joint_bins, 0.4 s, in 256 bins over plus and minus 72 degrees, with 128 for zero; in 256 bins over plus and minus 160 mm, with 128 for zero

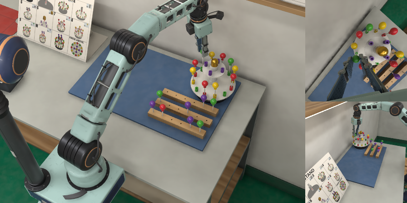R joints 5 48 -7 54 2 72 25, 692 -116 188, 11 -8 -99, -57 -82 0, 23. Torso joints 305. Base. Camera -441 -613 1421, 51 35 -78, 50 -87 -6

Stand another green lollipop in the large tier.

128 129 128 128 128 127 128 37 128 128 128 128
